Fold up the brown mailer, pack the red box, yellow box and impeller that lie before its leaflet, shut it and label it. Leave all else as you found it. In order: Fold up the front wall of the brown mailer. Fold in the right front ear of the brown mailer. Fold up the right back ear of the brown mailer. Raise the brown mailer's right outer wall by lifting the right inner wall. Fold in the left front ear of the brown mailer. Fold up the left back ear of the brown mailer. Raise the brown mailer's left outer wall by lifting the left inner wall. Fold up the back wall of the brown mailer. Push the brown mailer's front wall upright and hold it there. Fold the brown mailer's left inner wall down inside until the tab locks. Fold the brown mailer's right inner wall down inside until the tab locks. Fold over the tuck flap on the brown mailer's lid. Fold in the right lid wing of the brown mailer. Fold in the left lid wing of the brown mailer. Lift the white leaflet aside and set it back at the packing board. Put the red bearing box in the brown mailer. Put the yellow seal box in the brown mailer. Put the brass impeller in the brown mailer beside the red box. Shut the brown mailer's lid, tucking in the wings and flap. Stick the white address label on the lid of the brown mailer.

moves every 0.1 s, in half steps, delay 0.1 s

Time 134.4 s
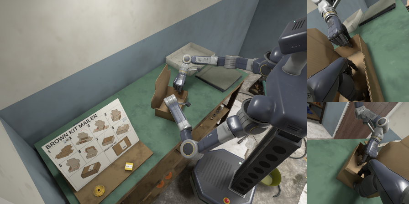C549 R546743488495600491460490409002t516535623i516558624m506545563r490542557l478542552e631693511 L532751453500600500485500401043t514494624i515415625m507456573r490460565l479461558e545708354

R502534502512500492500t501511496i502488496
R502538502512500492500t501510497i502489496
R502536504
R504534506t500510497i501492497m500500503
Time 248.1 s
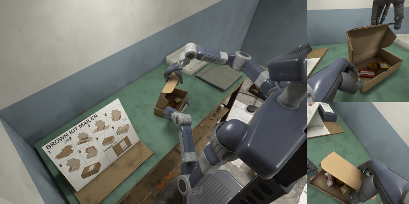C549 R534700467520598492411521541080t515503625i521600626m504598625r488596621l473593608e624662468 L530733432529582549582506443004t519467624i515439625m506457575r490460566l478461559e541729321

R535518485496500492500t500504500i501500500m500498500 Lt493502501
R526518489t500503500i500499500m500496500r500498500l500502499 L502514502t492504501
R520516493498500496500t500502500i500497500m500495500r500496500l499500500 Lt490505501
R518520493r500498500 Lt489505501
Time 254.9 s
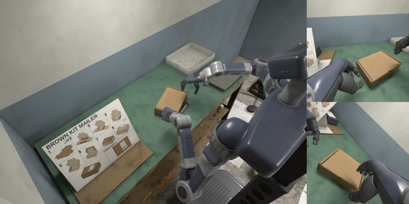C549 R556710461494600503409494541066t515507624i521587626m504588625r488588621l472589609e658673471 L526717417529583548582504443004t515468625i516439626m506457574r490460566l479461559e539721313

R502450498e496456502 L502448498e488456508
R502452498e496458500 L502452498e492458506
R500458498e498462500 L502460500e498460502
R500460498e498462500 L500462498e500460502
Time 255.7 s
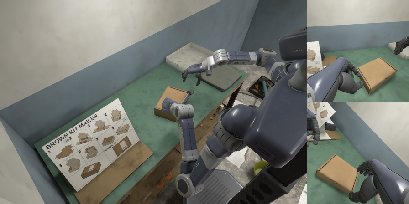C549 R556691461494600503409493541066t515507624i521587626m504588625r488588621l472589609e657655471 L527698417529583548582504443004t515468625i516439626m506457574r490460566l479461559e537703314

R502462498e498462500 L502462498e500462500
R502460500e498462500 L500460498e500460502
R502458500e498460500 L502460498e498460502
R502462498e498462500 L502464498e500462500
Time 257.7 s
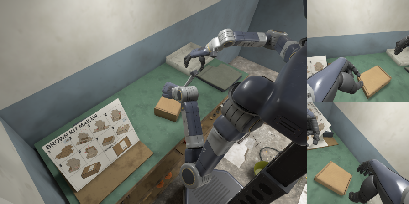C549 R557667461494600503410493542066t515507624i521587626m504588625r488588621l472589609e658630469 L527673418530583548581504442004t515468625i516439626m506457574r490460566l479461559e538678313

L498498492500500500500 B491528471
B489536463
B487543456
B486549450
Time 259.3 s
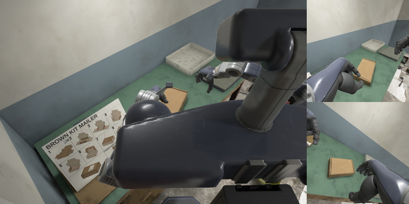C549 R563666420497600506455493589066t515507624i521587626m504588625r488588621l472589609e649630364 L513673405553583519528504404004t515468625i516439626m506457574r490460566l479461559e458678316

B491531467
B493523476
B495515485
B497507493
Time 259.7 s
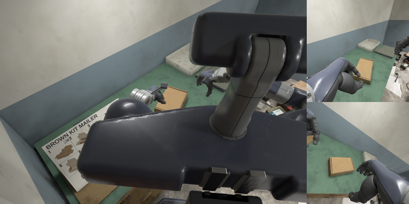C549 R562666416498600506462494592066t515507624i521587626m504588625r488588621l472589609e643630353 L511673404554583515520504402004t515468625i516439626m506457574r490460566l479461559e449678320

hold
hold
hold
hold
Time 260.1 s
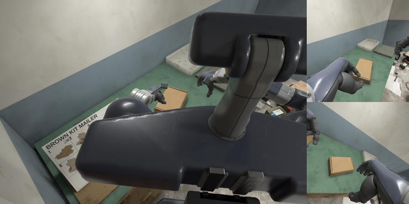C549 R563667416497600506462493592066t515507624i521587626m504588625r488588621l472589609e643630353 L512673404554583515520504402004t515468625i516439626m506457574r490460566l479461559e449678320

hold
L458498506494488496500t500502500i499497500
L419498517486474491500t500505500i499494500
L405498520484470489500e482490495
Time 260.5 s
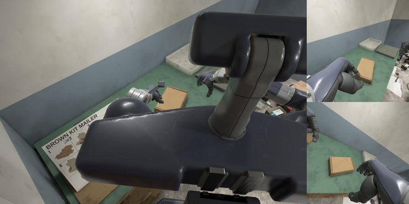C549 R562666415498600506462493592066t515507624i521587626m504588625r488588621l472589609e643630353 L503673406555582516529499404007t515469625i515437626m506457574r490460566l479461559e448678319

L407498521484470487500i500497500e476486501
L407498523484470489500e476484505
L407496521484470489500e476482509
L407496521484470489500e471480513
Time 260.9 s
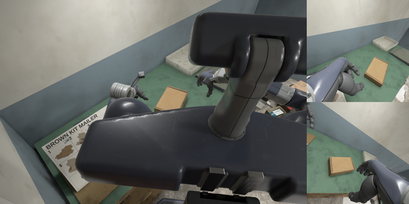C549 R562666416498600506462493592066t515507624i521587626m504588625r488588621l472589609e643630353 L482672412558579519549484414012t515472625i515434626m506457574r490460566l479461559e443675319

L407498521484468489500e469478515
L409498521484470491500
L409498519484470491500
L411498515484470489500
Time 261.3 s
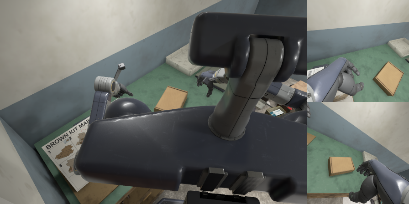C549 R562666416498600506462493592066t515507624i521587626m504588625r488588621l472589609e643630353 L462672417560577523565470431012t515472625i515434626m506457574r490460566l479461559e437670322

L414502511484470489500e473474513
L416508503484470489500e476476507
L418514493484468489500e484484501
L423518485484470491500e490490498
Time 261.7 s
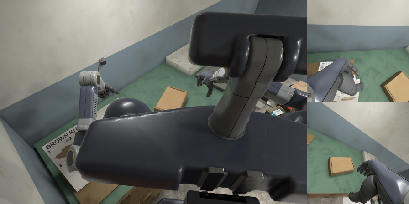C549 R562666416498600506462493592066t515507624i521587626m504588625r488588621l472589609e643630353 L443674418561575528576456452012t515472625i515434626m506457574r490460566l479461559e432666323

L425522477484470491500e492492494
L427524473484470489500e492492492
L427526473484470489500e490492496
L427524473484470491500e490490498
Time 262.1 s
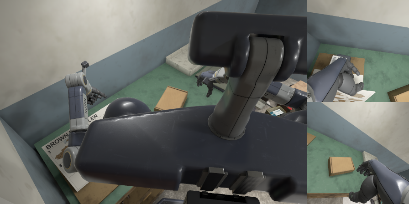C549 R562666415498600506462493592066t515507624i521587626m504588625r488588621l472589609e643630353 L427679414560573532580445475012t515472625i515434626m506457574r490460566l479461559e430664321

L427524473482470491500e488488500
L429526473484470489500e488486504
L431528473484470489500e488486504
L433530471484472491500e488484504
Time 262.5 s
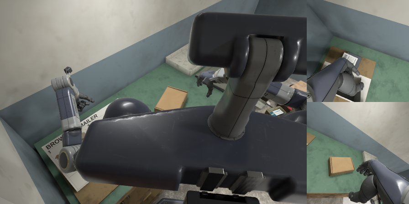C549 R562666416498600506462493592066t515507624i521587626m504588625r488588621l472589609e643630353 L410685409558573537578437501012t515472625i515434626m506457574r490460566l479461559e428661321

L435534472486474491500
L439542470486474491500
L443548468486476493500
L445550466488478494500
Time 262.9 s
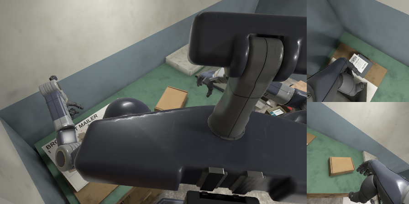C549 R562666416498600506462493592066t515507624i521587626m504588625r488588621l472589609e643630353 L396695403556573540571434522012t515472625i515434626m506457574r490460566l479461559e426659322

L447554464488478494500
L447556464488478494500
L449556464488478494500
L449554464490478496500
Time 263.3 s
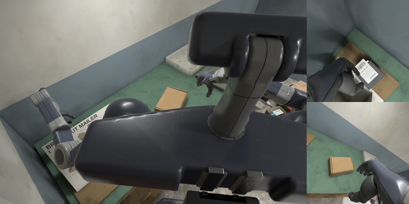C549 R562666416498600506462493592066t515507624i521587626m504588625r488588621l472589609e643630353 L384708395553573542562432540012t515472625i515434626m506457574r490460566l479461559e425657324

L451550468490480496500
L471530479
L492508492498496500500
hold
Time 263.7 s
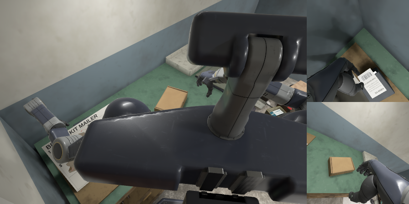C549 R562666416498600506462494592066t515507624i521587626m504588625r488588621l472589609e643630353 L377715391551574544556433548012t515472625i515434626m506457574r490460566l479461559e424655327

hold
hold
hold
L504498498
hold
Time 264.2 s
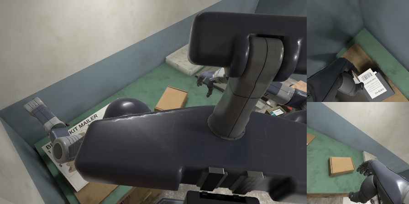C549 R562666416498600506462493592066t515507624i521587626m504588625r488588621l472589609e643630353 L377715391551574544556433548012t515472625i515434626m506457574r490460566l479461559e424655327

hold
hold
L506520500e498498506
L506542504500502500500
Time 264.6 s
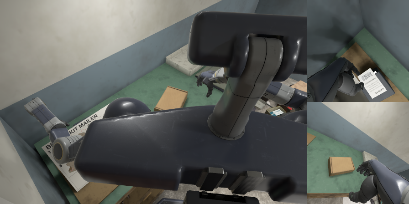C549 R562666416498600506462493592066t515507624i521587626m504588625r488588621l472589609e643630353 L378717392551574544556433548012t515472625i515434626m506457574r490460566l479461559e424655327

L506552506
L506552506
L506552506
L506546506500502502500
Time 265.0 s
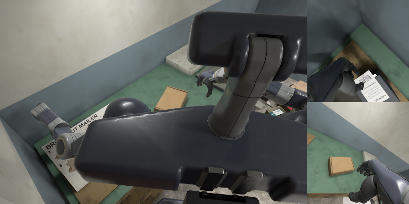C549 R562666416498600506462494592066t515507624i521587626m504588625r488588621l472589609e643630353 L379729393552574543556433548012t515472625i515434626m506457574r490460566l479461559e426656332

L512526510
L520506513500500500500
L521498515
L522496513t500494500i500504500
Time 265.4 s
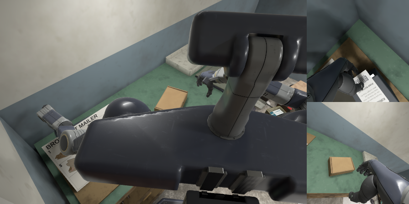C549 R562666416498600506462494592066t515507624i521587626m504588625r488588621l472589609e643630352 L382732396552574543557433547012t515472625i515434626m506457574r490460566l479461559e427657334

L514494507t500493500i500505500
L504492498i500505500
L498490496t500495500i500506500
L498490496t500497499i500504499
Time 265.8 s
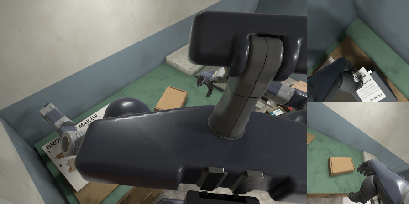C549 R562666416498600506462494592066t515507624i521587626m504588625r488588621l472589609e643630353 L383731397552574543557433548002t515465625i515440626m506457574r490460566l479461559e427657334

L498490496t501494498i501506498m500500497r500499498l500500498
L500492494t500498499i500503499m500499500r500499500l500500501
L500494496t500496499i500505499m500500498r500499498l500500499
Li500503500m500500497r500500497l500500498
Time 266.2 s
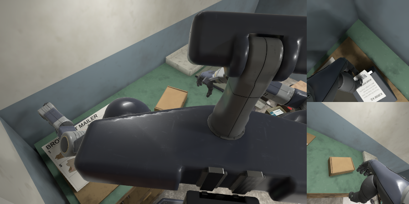C549 R562666416498600506462494592066t515507624i521587626m504588625r488588621l472589609e643630353 L382730397552574543557433548000t515461623i516445624m506456573r490459565l479461559e427657333

Ll501500497
Lt500498499m500500497r499500497
Lt500497499i500502499m500500497r499500497l501499498
L502496498m500500497
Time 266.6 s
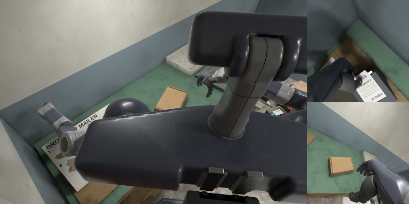C549 R562666416498600506462494592066t515507624i521587626m504588625r488588621l472589609e643630353 L382730397552574543557433547000t515460623i516447625m506456569r490459561l479461556e427657333

L502482498r500499498l500499498
L502466496
L502460496
L502460496
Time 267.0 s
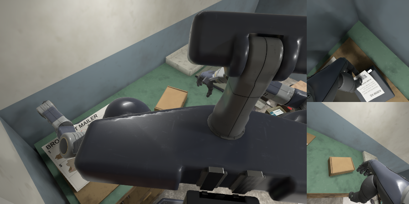C549 R562666416498600506462494592066t515507624i521587626m504588625r488588621l472589609e643630353 L382725397552574543557433548000t515460623i517447624m507456567r490459559l479460554e427657331

L502454498e488490490
L502448498t501498500
L502444498
L502440498
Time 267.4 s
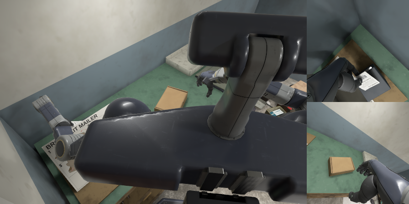C549 R562666416498600506462494592066t515507624i521587626m504588625r488588621l472589609e643630353 L382714397552574543557433548000t515459623i517447624m507456567r490459559l479460554e425656328

L500436498l500500499
L502442498
L502464498
L502486498
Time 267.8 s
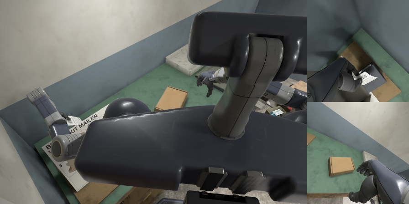C549 R562666416498600506462493592066t515507624i521587626m504588625r488588621l472589609e643630353 L382703397551574543557433548000t515459623i517447624m507456567r490459559l478460553e423653328

hold
hold
L522474513500516500500
L543450528500532500500
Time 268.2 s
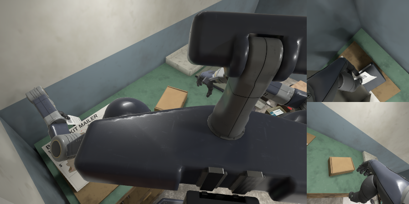C549 R562666416498600506462494592066t515507624i521587626m504588625r488588621l472589609e643630353 L384701398554574540559433545000t515459623i517447624m507456567r490459559l478460553e423653328

L555442536500538500500e489476522
R506502498500498500500t500505500i500497500m500496500r500495500l501497500 L557448540500538498500
R514510501500492500500t500513500i500489500m500488500r500488500l501489500 L558456544500538498500
R524520505500484500500t500513500m500488500r500488500 L560462548500538498500
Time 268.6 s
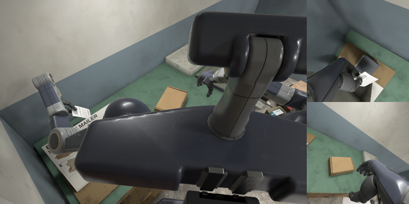C549 R563667416498600506460494591057t515511624i521584626m504583625r488583621l473585610e644631351 L396690407563574523569433527000t515459623i517447624m507456567r490459559l478460553e421648334

R530526507500478500500t500512500i500489500m500488500r500488500l500490499 L566472555500538500500
R534530509500476500500t500499500i500499500m500499500r500495500 L570478559500536500500
R534530507498476498500t500504499i500497499m500499499r500495500l500495500 L574486561500536498500
R534530507498476498500t500502500i500494500m500496500l500496500 L576492561500538498500
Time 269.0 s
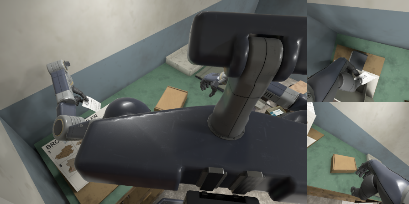C549 R570674418498600505445495583041t515519624i521576626m504575625r488572621l473575609e647633346 L411685419568574504573432506000t516459623i517447624m507456567r490459559l478460553e424644345

R534530509500476500500i500494500 L578498561500538500500
R534530507500476500500t500503500 L578500559500536500500
R534530507500476498500t500503500m499500500 L580502555500536500500t500498499e532476561
R532530507500476498500t500508499i500496499m500499499 L582502549500536500500
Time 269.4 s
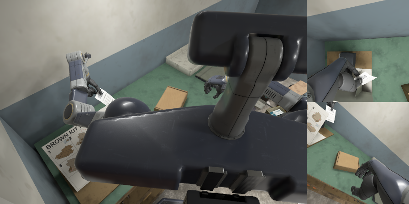C549 R577681420498600504430496572031t515524624i521570626m504570625r488570621l473572609e649636342 L428686432566573484572432486000t516459623i517447624m507456567r490459559l478460553e430640359

R532530507500476498500t500500501i500498500m500499500e496508500 L580502543500536500500
R534530507498476498500t500503500i500497500m500498500 L581504537500538500500
R534530507498474500500t500497500i500502500m500500501 L579504531500538500500
R532530507500474500500t500498500 L579506527500536500500
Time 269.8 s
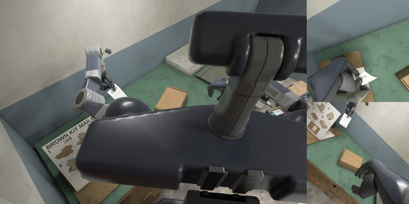C549 R584688423498600502418497558026t515527624i521567625m504569625r488570621l473572609e648639342 L445687440559573466565432467000t516460623i517447624m507456567r490459559l478460553e439637369

R532528507500476498500t500498500m500501500 L577504521500536500500
R532530507500476498500 L575504517500536500500
R532530509500476498500 L572504513500536500500
R532530509500476498500 L570506507500538500500
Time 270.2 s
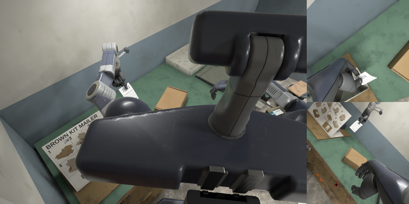C549 R591695425498600501409498542030t515525624i521569625m504570625r488570621l473572609e645642344 L461688444547573450553431450000t516460623i517447624m507456567r490459559l478460553e449636377

R532530509500476498500 L568506503500538500500
R532528507500476498500 L564506498498536500500
R532528507498476498500 L560506496498536500500
R528526507498476498500 L558504492500536500500
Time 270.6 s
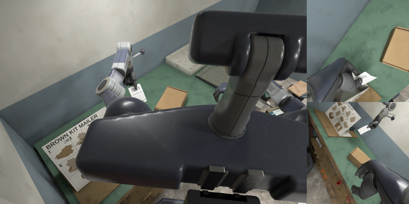C549 R598701427499600500403499524030t515525624i521569625m504570625r488570621l473572609e640643349 L475690444531572438537431438000t516460623i517447624m507456567r490459559l478460553e458635381

R516516503500486498500 L556506488500538500500
R504504498 L553506486500538500500e528498511
L551504484500536500500e524496509
L549502482500536500500
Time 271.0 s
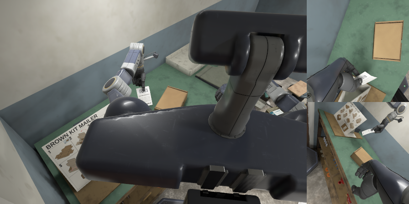C549 R600704428500600500402500518030t515525624i521569625m504570625r488570621l473572609e639643351 L486692442512572432519431430000t516460623i517447624m507456567r490459559l478460553e463636383

R500498498 L549504480500538500500
L545506480500536500500
L543506478498536500500
L541504478498538500500
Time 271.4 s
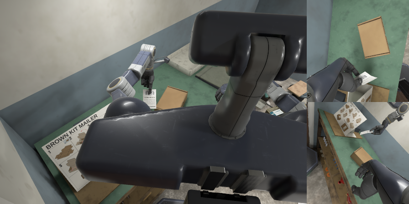C549 R600704428500600500402500518030t515525624i521569625m504570625r488570621l473572609e638643351 L496693438492571430499430428000t516460623i517447624m507456567r490459559l478460553e467638383

L539504475500538500500
L539504475500536500500
L539504475500536500500
L537502475500536500500
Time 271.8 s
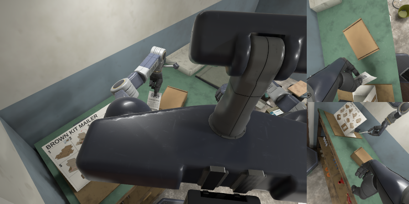C549 R600704428500600500402500518030t515525624i521569625m504570625r488570621l473572609e638643351 L504694433473571435479430432000t516460623i517447624m507456567r490459559l478460553e470640383

L535502475500536500500
L535502475500538500500
L535504473500538500500e514498505
L533504473500536502500
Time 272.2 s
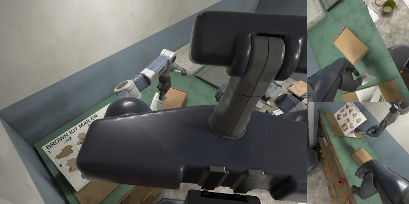C549 R600704428500600500402500518030t515525624i521569625m504570625r488570621l473572609e638643351 L511695429455571446460430441000t516460623i517447624m507456567r490459559l478460553e472641383

L533502475500536500500
L533502475500536500500
L533502475500536500500
L533500475500538500500
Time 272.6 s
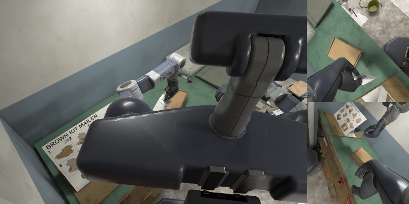C549 R600704428500600500402500518030t515525624i521569625m504570625r488570621l473572609e638643351 L518696425442571460446430454000t516460623i517447624m507456567r490459559l478460553e475642383

L533502477500538500500
L531502477500536500500
L531502477500536500500
L533502477502536500500
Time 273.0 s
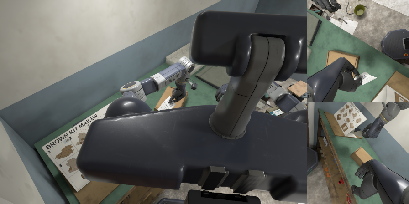C549 R600704428500600500402500518030t515525624i521569625m504570625r488570621l473572609e638643351 L525696421432571479435429471000t515459623i517447624m507456567r490459559l478460553e479643383

L533502477502536502500
L533502477500538502500e518494503
Re498492508 L531504477500538500500
L533504479500536500500
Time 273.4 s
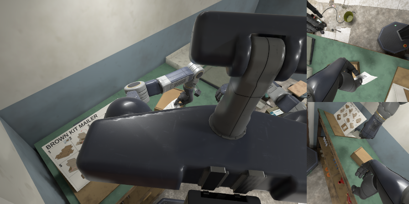C549 R600704428500600500402500518030t515525624i521569625m504570625r488570621l473572609e639642352 L533697417428570499431429490000t515459623i517447624m507456567r490459559l478460553e482642383

L533504479500536500500
L533504479502538500500
L535504479502538500500
L535504481500536500500
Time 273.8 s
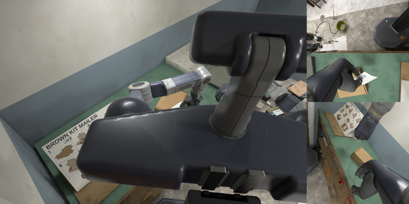C549 R600704428500600500402500518030t515525624i521569625m504570625r488570621l473572609e639642352 L541698414431569520431428509000t515459623i517447624m507456567r490459559l478460553e487643383

L537506481500536500500
L535506483500534500500
L520502489500522498500
hold
